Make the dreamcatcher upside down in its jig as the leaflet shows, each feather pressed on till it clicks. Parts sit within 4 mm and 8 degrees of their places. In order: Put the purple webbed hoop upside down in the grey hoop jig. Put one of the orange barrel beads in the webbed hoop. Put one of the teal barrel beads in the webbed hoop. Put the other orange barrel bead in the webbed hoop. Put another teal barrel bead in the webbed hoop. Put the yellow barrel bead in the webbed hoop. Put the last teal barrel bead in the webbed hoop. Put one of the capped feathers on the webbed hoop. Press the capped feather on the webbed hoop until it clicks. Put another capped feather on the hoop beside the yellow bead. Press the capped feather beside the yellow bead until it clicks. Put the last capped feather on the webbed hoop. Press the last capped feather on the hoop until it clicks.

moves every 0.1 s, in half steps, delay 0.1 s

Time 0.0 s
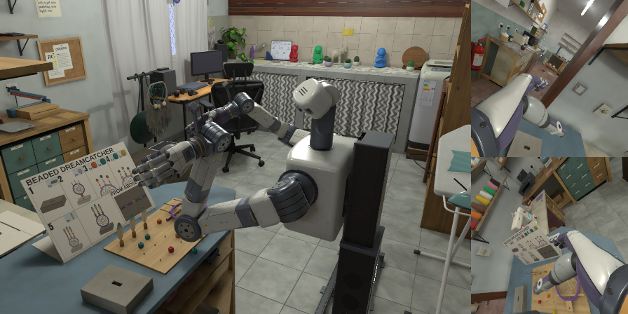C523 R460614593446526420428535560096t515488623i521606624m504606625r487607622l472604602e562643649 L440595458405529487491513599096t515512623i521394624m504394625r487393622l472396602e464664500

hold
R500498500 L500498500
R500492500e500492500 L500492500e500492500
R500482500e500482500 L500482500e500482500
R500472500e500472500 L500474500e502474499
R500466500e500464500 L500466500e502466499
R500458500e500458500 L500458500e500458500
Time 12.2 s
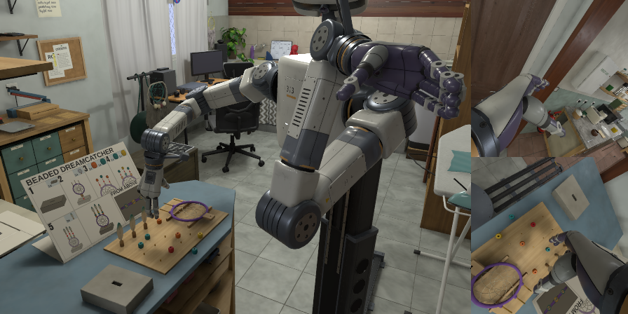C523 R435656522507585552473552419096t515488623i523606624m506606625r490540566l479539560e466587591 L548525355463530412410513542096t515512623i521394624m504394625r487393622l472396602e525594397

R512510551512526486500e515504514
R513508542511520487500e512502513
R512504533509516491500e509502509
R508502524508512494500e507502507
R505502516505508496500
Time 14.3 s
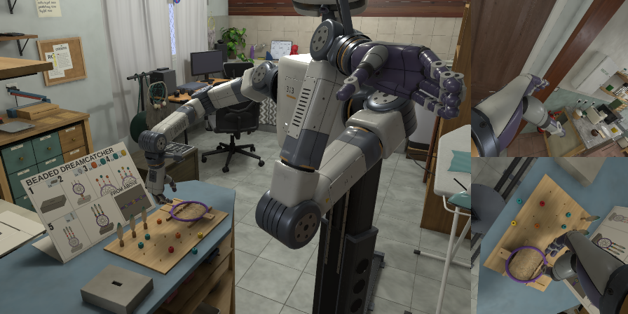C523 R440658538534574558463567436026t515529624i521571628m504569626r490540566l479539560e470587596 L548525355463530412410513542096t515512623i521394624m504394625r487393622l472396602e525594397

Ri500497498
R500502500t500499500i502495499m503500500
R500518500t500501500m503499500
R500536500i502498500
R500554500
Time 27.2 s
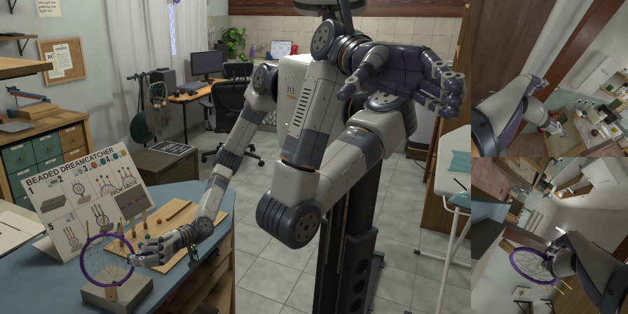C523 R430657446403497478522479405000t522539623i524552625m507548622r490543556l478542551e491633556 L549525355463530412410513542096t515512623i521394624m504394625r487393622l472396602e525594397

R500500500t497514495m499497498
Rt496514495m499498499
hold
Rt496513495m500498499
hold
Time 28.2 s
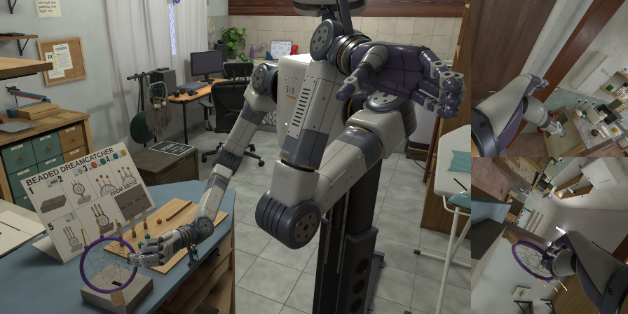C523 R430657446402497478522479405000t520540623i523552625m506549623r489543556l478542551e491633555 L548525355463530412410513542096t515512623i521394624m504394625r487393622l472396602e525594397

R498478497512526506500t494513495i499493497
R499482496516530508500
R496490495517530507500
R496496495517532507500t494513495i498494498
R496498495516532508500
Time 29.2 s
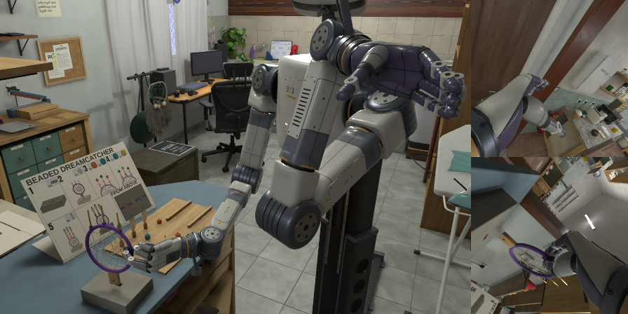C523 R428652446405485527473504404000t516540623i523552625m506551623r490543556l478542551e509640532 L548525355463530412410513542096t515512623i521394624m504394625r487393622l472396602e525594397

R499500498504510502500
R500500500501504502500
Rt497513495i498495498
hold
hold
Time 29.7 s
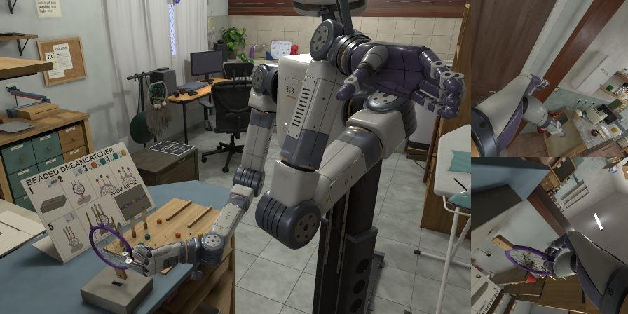C523 R428652446408482534464507407000t513540623i524551624m506552624r490543556l478542551e510640527 L548525355463530412410513542096t515512623i521394624m504394625r487393622l472396602e525594397

R498510501496500508500
R497522502495498516500t500514495i499494498m499493497
R495524504494498519500
R497520502495498516500
R498512501495498511500
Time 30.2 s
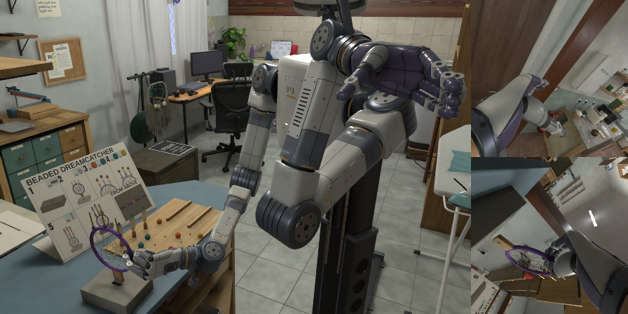C523 R427655446410474534464501407000t513540623i523551625m505552624r490543556l478542551e507639526 L548525355463530412410513542096t515512623i521394624m504394625r487393622l472396602e525594397

hold
hold
R501502502
hold
hold
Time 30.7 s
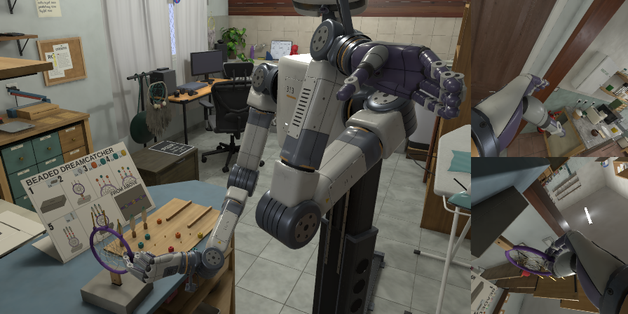C523 R427657447411471534465497406000t513540624i523551625m505552624r490543556l478542551e505638525 L548525355463530412410513542096t515512623i521394624m504394625r487393622l472396602e525594397

R500506500501500502500
R503510500502498503500
R503510500
R500510500t501514495m500492496
R500508500
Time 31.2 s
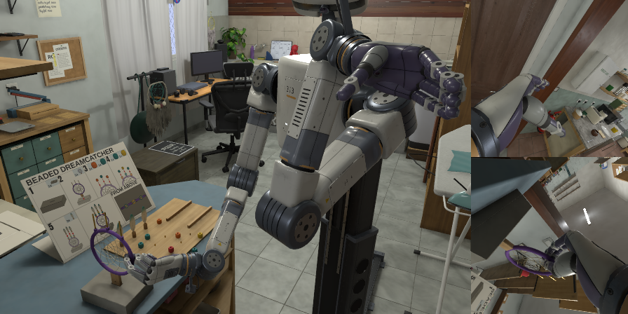C523 R427659447411469533466498406000t513540624i523551625m505552624r490543556l478542551e505638524 L548525355463530412410513542096t515512623i521394624m504394625r487393622l472396602e525594397

R502506499
hold
hold
hold
R498510501
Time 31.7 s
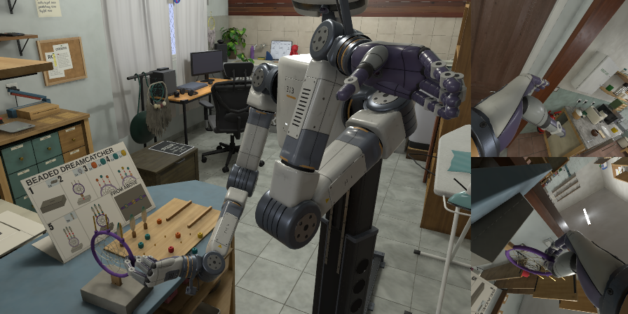C523 R428660447411469533466498406000t513539624i523551625m505552624r490543556l478542551e505638524 L548525355463530412410513542096t515512623i521394624m504394625r487393622l472396602e525594397

R498522501
R500526500502498499500
R499522498t502514494i498493497
R500514500
hold
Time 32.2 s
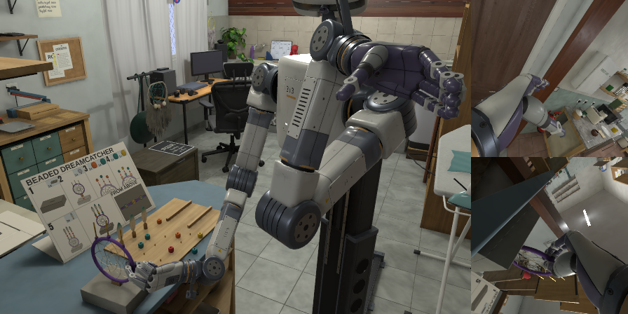C523 R427665447410469532467499406000t513539623i523551625m505552624r489543556l478542551e504637522 L548525355463530412410513542096t515512623i521394624m504394625r487393622l472396602e525594397

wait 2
Rt502511496i499495498m500495497
Rt501504499i500498499m500498499
Rt500499500i500501500m500501500
Rt500497500i500503500m500503500
Rt500495500i500505500m500505500
Rt501482500i501520500m500519500r500498504l500499501
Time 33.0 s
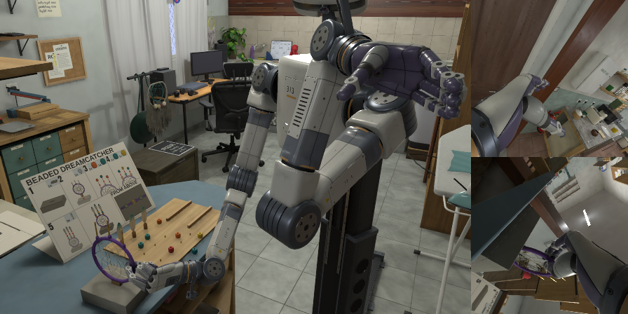C523 R428665447410470532467499406000t513537624i523552625m505553624r490543556l478542551e504637521 L548525355463530412410513542096t515512623i521394624m504394625r487393622l472396602e525594397

Rt502485501i500517501m500518501r500499504l501498505
Ri500514501m501513501r500498507l501499504
Rt501497500r500500504l501499503
Ri500502500r500500503l500500502
Rm500501500r500500502
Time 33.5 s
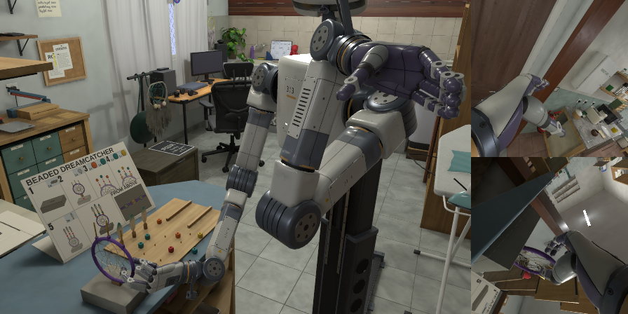C523 R427665447410470532467499406035t515521624i523571626m506572625r490541562l478540555e504637521 L548525355463530412410513542096t515512623i521394624m504394625r487393622l472396602e525594397

Rr500500502l500500502
Rr500500502
Rr500500502l501500502
hold
Rr500499501
R502500499
hold
R503500498
R513500493l500499501
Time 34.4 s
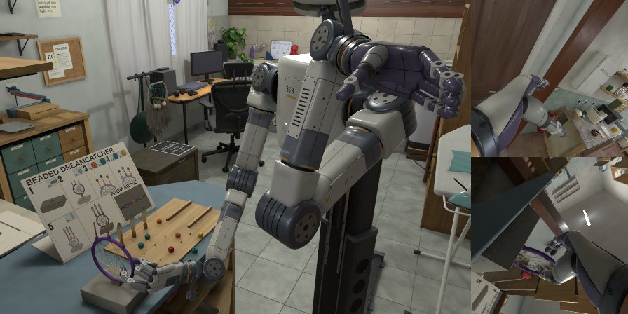C523 R428665447410470532467499406036t515521624i523572625m506572625r490540566l479540559e504637521 L548525355463530412410513542096t515512623i521394624m504394625r487393622l472396602e525594397

R523498491
R533494488
R535488487e508502501
R531474495e505504516
R524460505
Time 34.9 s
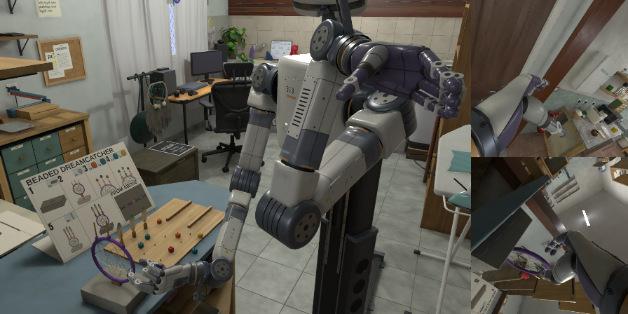C523 R434664444410470532467499406036t515521624i523572625m506572625r490540566l478539560e507638521 L548525355463530412410513542096t515512623i521394624m504394625r487393622l472396602e525594397

R517454510498500497500
R512452513495500494500
R510464527494500485500
R509478543490500475500
R510492557484500472500
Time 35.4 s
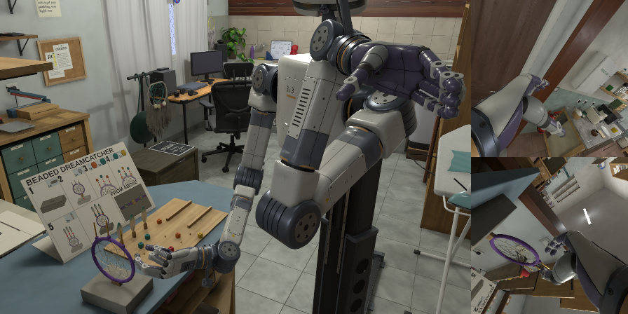C523 R438653447408476533467498406036t515521624i523572625m506572625r490540566l478539560e511640531 L548525355463530412410513542096t515512623i521394624m504394625r487393622l472396602e525594397

R509500563483500470500
R508508566484500467500e525502568
R508512566484500467500e517498567
R507516564484500467500e515496565
R507518564484502467500e517494561
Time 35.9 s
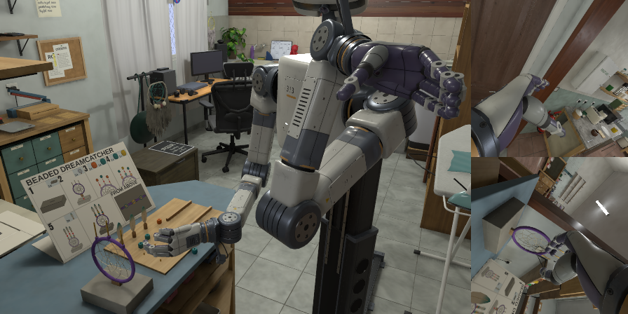C523 R441655464406508533466494406036t515521624i523572625m506572625r490540566l478539560e518642549 L548525355463529412410513542096t515512623i521394624m504394625r487393622l472396602e525594397

R507518564485502466500
R506518562484500467500
R504520564484500467500
R504522564483500466500
R504522564483500466500
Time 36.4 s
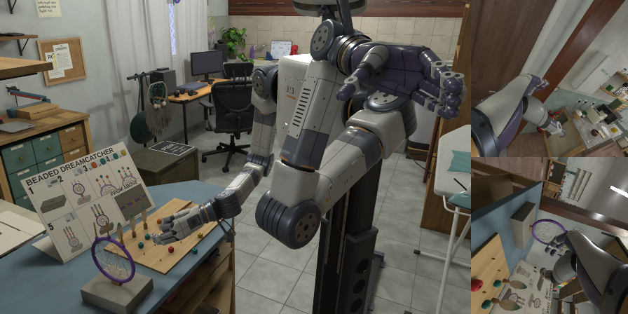C523 R443661481414541530464491407036t515521624i523572625m506572625r490540566l479539560e521639566 L548525355463529412410513542096t515512623i521394624m504394625r487393622l472396602e525594397

R506522562484500467500
R506524562485500466500
R503524562485500466500
R503526562484500465500
R503526562483500466500
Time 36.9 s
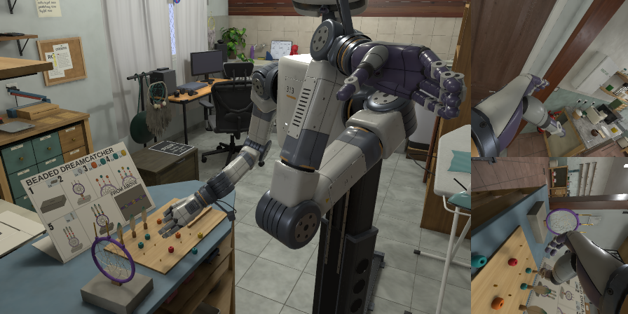C523 R445669497431569521461489408036t515521624i523572625m506572625r490540566l479539560e519630585 L548525355463529412410513542096t515512623i521394624m504394625r487393622l472396602e525594397

R503528562484500467500
R503530562484500467500
R504530559485500466500
R503528555485500466500
R500524544488502474500
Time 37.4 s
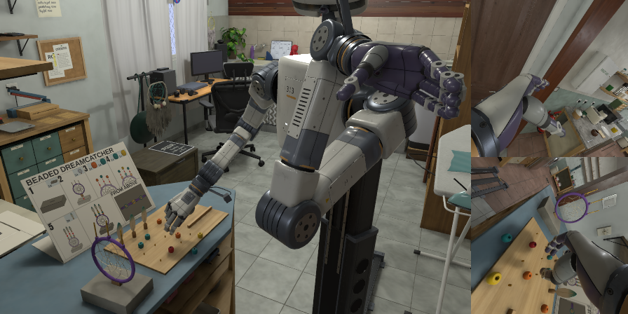C523 R447677513456589509458488410036t515521624i523572625m506572625r490540566l479539560e511613602 L548525355463529412410513542096t515512623i521394624m504394625r487393622l472396602e525594397

R501520532491502481500
R500512517495500489500
R502506506
hold
hold
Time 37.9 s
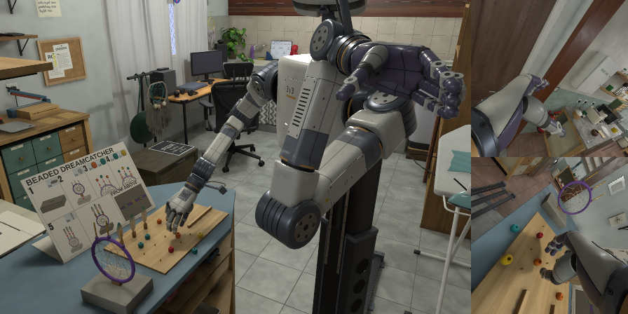C523 R447681520470595502456488411036t515521624i523572625m506572625r490540566l479539560e505604608 L548525355463529412410513542096t515512623i521394624m504394625r487393622l472396602e525594397

hold
R500518500t500504500i500495500m500495500
R500534500
R500536500i500495500m500495500
R497528500t500503500i500495500m500495500
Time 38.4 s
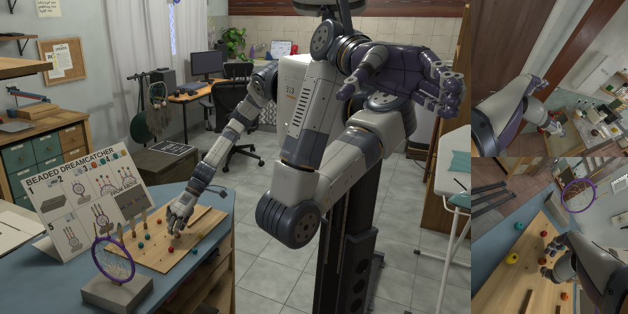C523 R447686520470595503456489411028t515525624i523568625m506568625r490540566l479539560e506607607 L548525355463530412410513542096t515512623i521394624m504394625r487393622l472396602e525594397

R500518500t500503500i500495500m500495500
Rt500503500i500495500m500495500
Rt501503501i500494500m500495500
Rt501504500i500494500m500495500
Rt501505500i500494500m500495500
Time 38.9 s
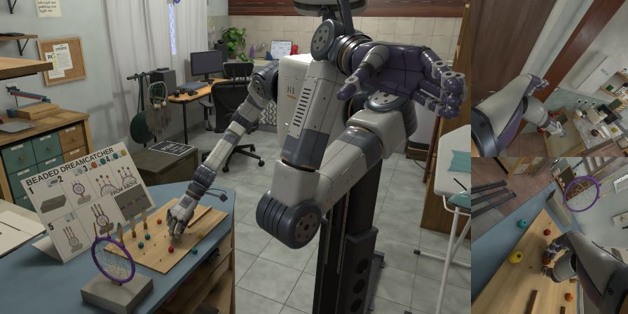C523 R448688520470595503456488411018t514527624i524560626m506561625r490540566l479539560e507609605 L549525355463529412410513542096t515512623i521394624m504394625r487393622l472396602e525594397

Rt501506500i500494500m500495500
Rt502503500i500494500m500495500
Rt502504499i500498499m500499499
Rt502509498i499497498m500498498r500500498l500501498
R498502501t503513496i499496497m500496497r500500497l501500497
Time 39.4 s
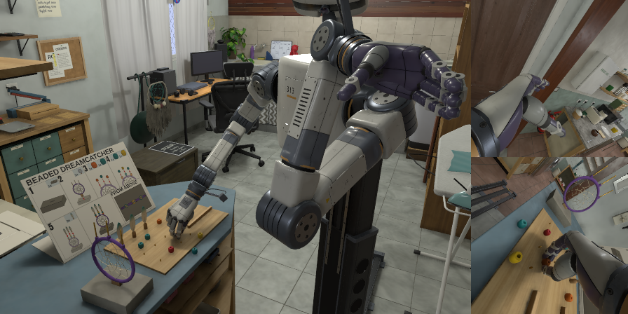C523 R447688520470595503456489411012t513529625i524555626m506557626r490540566l478539560e507609605 L549525355463530412410513542096t515512623i521394624m504394625r487393622l472396602e525594397

R498490501l501501497
R496476498t503513497i499494498m500494498r500500497l501501497
R489462485t501508499i498494499m500496499r500500497
R480452470500498500500l500500498
R469440454t501508498r500500497l500500498
